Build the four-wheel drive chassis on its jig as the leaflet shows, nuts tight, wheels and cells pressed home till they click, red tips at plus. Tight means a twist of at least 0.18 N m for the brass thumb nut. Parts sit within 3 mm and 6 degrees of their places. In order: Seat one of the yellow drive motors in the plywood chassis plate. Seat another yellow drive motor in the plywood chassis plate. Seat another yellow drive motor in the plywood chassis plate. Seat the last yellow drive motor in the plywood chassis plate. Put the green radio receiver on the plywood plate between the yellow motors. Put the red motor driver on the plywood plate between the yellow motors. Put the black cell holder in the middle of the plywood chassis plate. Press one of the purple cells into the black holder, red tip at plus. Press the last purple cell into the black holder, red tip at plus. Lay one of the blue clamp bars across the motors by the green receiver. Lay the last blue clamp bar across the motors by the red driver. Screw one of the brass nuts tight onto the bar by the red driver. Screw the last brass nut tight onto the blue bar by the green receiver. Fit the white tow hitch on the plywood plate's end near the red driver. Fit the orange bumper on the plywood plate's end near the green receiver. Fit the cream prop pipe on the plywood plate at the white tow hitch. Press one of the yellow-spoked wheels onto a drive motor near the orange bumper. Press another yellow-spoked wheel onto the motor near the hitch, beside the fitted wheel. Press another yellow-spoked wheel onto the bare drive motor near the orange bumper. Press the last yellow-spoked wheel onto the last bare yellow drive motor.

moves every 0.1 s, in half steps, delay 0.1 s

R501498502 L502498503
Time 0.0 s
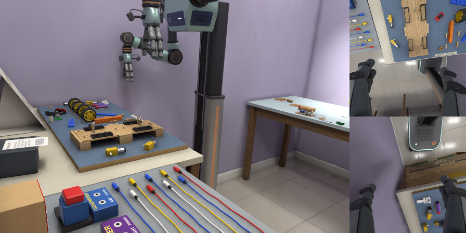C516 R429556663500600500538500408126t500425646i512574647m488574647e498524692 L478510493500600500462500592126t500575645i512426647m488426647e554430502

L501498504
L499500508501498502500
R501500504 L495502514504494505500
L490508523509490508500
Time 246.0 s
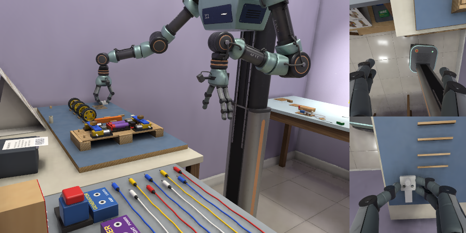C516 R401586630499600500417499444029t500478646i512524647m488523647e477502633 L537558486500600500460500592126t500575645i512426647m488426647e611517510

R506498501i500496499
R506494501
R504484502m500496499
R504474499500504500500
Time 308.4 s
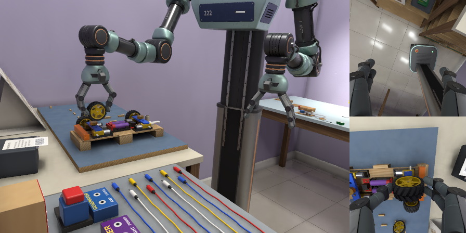C516 R436557470500600500417500444058t500464645i512538646m488538647e482509534 L577558464500600500420500559126t500575645i512426647m488426647e629517522

R523542460
R511556484
R503556498
R500554503
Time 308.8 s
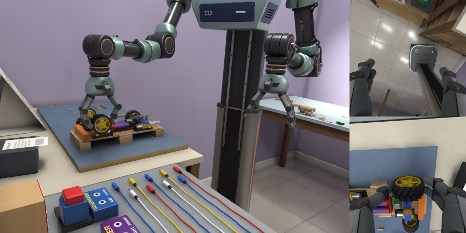C516 R442566459500600500417500444058t500464645i512538646m488538647e484505527 L578558464500600500420500559126t500575645i512426647m488426647e629517522

R498548504
R500534503
R501516502
hold
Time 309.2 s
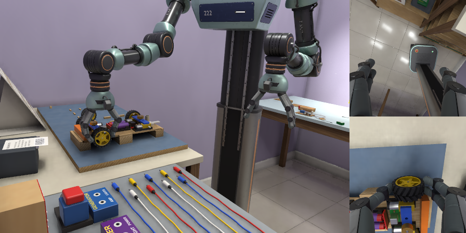C516 R442576459500600500417500444058t500464645i512538646m488538647e483504526 L577558464500600500420500559126t500575645i512426647m488426647e629517522

hold
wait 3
R500498503
hold
R500498503
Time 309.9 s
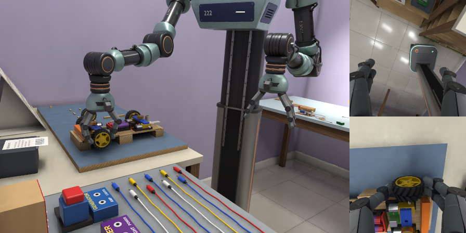C516 R442577459500600500417500444058t500464645i512538646m488538647e483504526 L578558464500600500420500559126t500575645i512426647m488426647e629517522

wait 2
R496498508500498500500
R492498513
R492500516
R494498515
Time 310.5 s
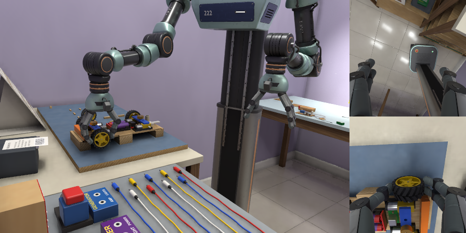C516 R441577460500600500417500444058t500464645i512538646m488538647e482504527 L578558464500600500420500559126t500575645i512426647m488426647e629517522

R497498510
hold
hold
R498498507498496497500
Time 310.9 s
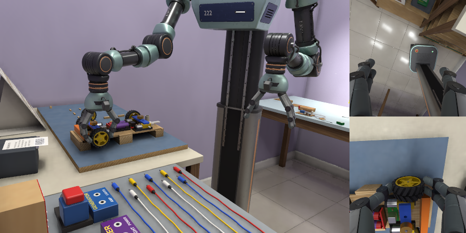C516 R440577462500600500417500444058t500464645i512538646m488538647e482505528 L578558464500600500420500559126t500575645i512426647m488426647e629517522

R495496514494492495500
R493496518494492495500
R490498520496494498500
R487498522
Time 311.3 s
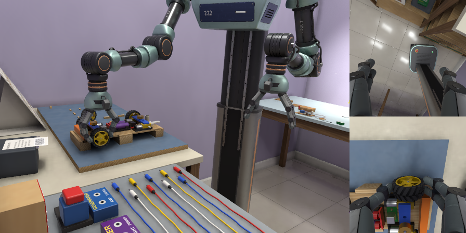C516 R440576462503600496420500440058t500464645i512539647m488538647e481507531 L578558463500600500420500559126t500575645i512426647m488426647e629517522

R486498525
hold
R488500521
R491502514504502502500
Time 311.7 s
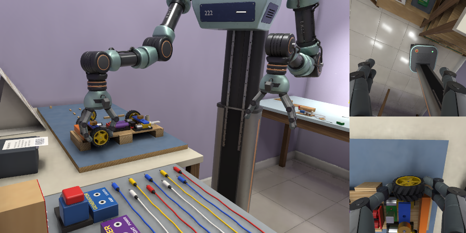C516 R440576463504600495421500439058t500464645i512539647m488539647e481508532 L578558463500600500420500559126t500575645i512426647m488426647e629517522

R496502508505504504500
R500502503508506504500
R502502499509508506500
R503500498
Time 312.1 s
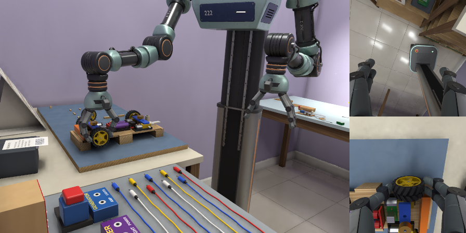C516 R440577462502600498419500441058t500464645i512539647m488539647e482506530 L578558464500600500420500559126t500575645i512426647m488426647e629517522

R505500496
hold
hold
hold
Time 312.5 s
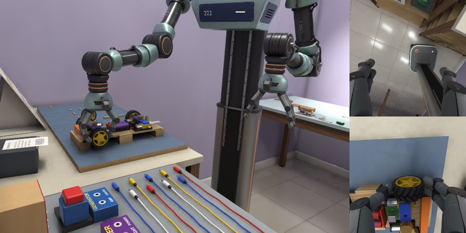C516 R440577462500600500417500444058t500464645i512539647m488538647e482505528 L577558464500600500420500560126t500575645i512426647m488426647e629517522

R501500502t500517496i500486498m500486498
R500500503t500501500i500500501m500500501
Rt500499500i500501500m500501500
R501498504t500498500i500503500m500503500
Rt500497500i500503500m500503500
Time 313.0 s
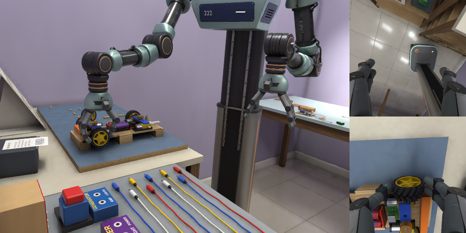C516 R440577462500600500418500443062t500461645i512541647m488540647e482505528 L578558464500600500420500559126t500575645i512426647m488426647e629517522

Rt500493500i500505500m500506500
Rm500504500
R501492502i500501500m500502500
R501478502
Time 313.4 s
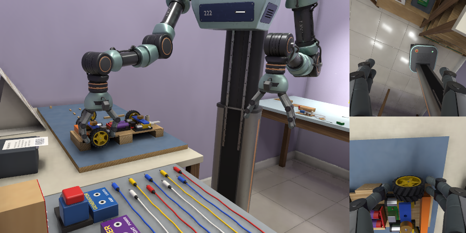C516 R440577462500600500418500443073t500455645i512545647m488545647e482505528 L577558464500600500420500559126t500575645i512426647m488426647e629517522

R500462503
R495444514t500500501
R489434528
R479452558
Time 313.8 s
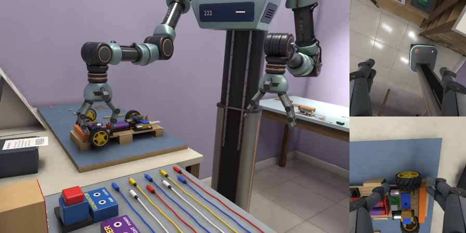C516 R439568464500600500418500443073t500454645i512545647m488545647e483506530 L578558464500600500420500559126t500575645i512426647m488426647e629517522

R466476585
R458492601
R457498602
R460500603
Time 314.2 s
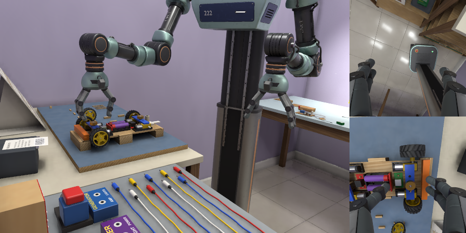C516 R432563481500600500418500443073t500455646i512544647m488545647e480512542 L578558464500600500420500559126t500575645i512426647m488426647e629517522

R461500602
R460498603
R460498600
R460498600500502500500
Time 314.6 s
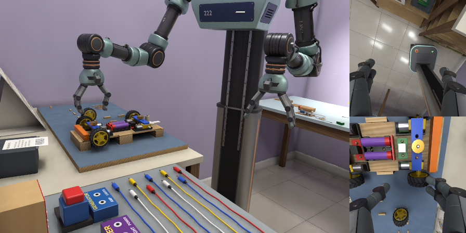C516 R423563502500600500418500443073t500455646i512544647m488545647e473516561 L577558464500600500420500559126t500575645i512426647m488426647e629517522

R460498597
R462498599
R462498599
R460498600
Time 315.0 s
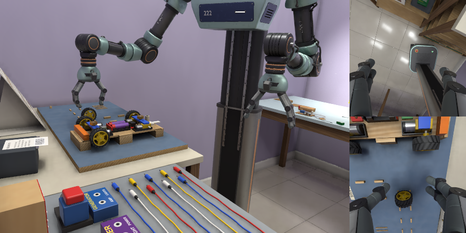C516 R414563523500600500417500444073t500455646i512544647m488545647e464512582 L577558464500600500420500559126t500575645i512426647m488426647e629517522

R462500593
R473512568
R488524537
R498518514
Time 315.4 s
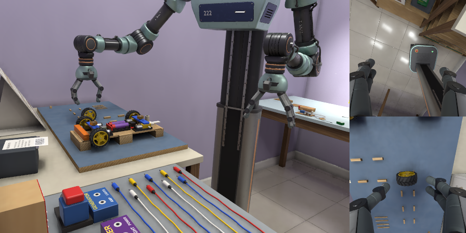C516 R407565539500600500417500444073t500455646i512544647m488545647e457502600 L577557464500600500420500559126t500575645i512426647m488426647e629517522

R502506503
hold
hold
hold
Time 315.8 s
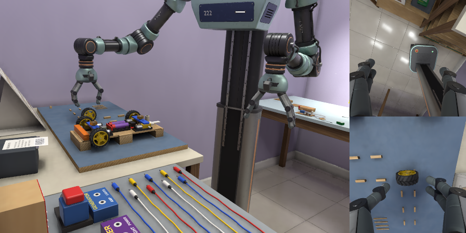C516 R406567540500600500417500444073t500455646i512544647m488545647e458502601 L577558464500600500420500559126t500575645i512426647m488426647e629517522

hold
hold
hold
R504496499
hold
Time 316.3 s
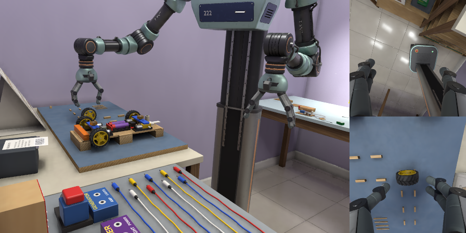C516 R406567540500600500417500444073t500455646i512544647m488545647e458502601 L577558464500600500420500559126t500575645i512426647m488426647e629517522

R503498500
hold
R503508500
R504528502
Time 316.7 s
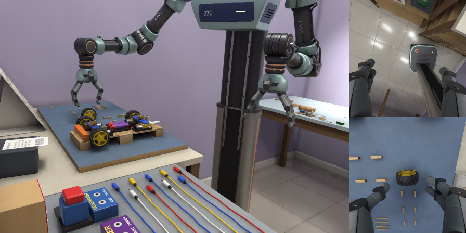C516 R406567540500600500417500444073t500455646i512544647m488545647e458502601 L577558464500600500420500559126t500575645i512426647m488426647e629517522

R504542502
R504548502500500500500
R503540500
R503532500
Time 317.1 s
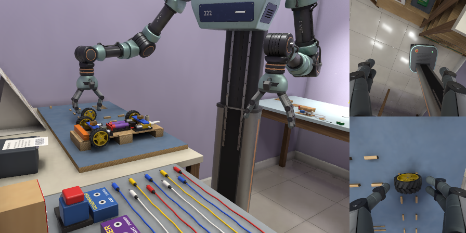C516 R407576540500600500417500444073t500455646i512544647m488545647e460505598 L577558464500600500420500559126t500575645i512426647m488426647e629517522

R503518500
R503508500
hold
hold
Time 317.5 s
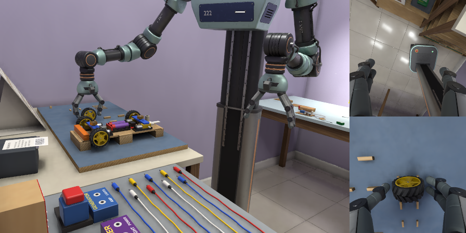C516 R407580540500600500417500444073t500455646i512544647m488545647e462507596 L577558464500600500420500559126t500575645i512426647m488426647e629517522

Rt500504500i500496500m500496500
hold
Rt500504500i500496500m500496500
Rt500504500i500495500m500495500
Rt500505500i500495500m500495500
Rt500505500i500495500m500495500
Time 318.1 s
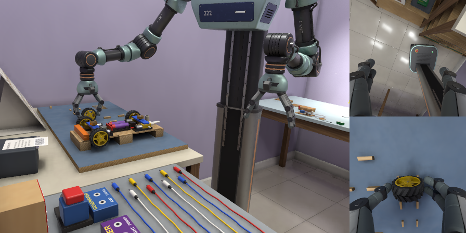C516 R407580540500600500417500444064t500459646i512540647m488541647e462507596 L577558464500600500420500559126t500575645i512426647m488426647e629517522

Rt500501499i500499499m500499499
Rt500513497i500490498m500490498
Rt500526493i500481496m500481496
Rt500534489i500474494m500474494
R503494500t500533490
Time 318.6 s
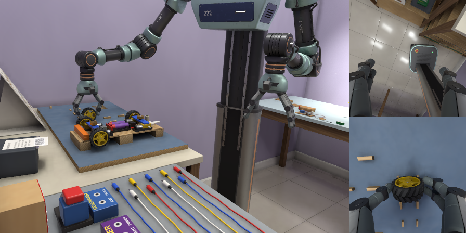C516 R407580540500600500417500444058t500462645i512538646m488538646e462507596 L577558464500600500420500559126t500575645i512426647m488426647e629517522

R503480500t500533490i500472494m500473494
R506462501
R517440492500506500500
R529428486500510500500
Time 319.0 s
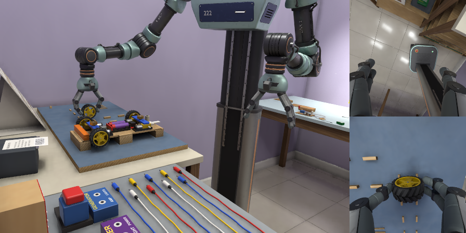C516 R407575540500600500417500444058t500463645i512538646m488538646e461506598 L577558464500600500420500559126t500575645i512426647m488426647e629517522

R532432483500508500500
R527446490502506499500
R518468494
R506488498500502500500
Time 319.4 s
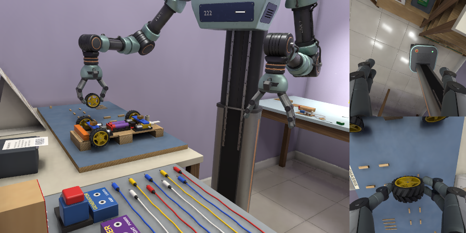C516 R413562537500600500414500449058t500463645i512538646m488538646e459503602 L577558464500600500420500559126t500575645i512426647m488426647e629517522

hold
hold
B500500501
B497504509
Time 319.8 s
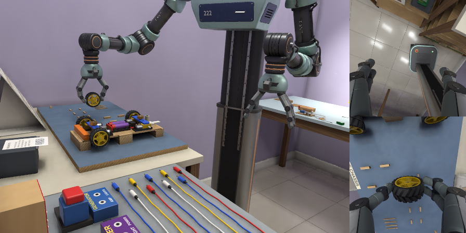C516 R413562537500600500414500450058t500463645i512538646m488538646e459502602 L577558464500600500420500559126t500575645i512426647m488426647e629517522

B491510524
B484518541
B479523556
B476527564
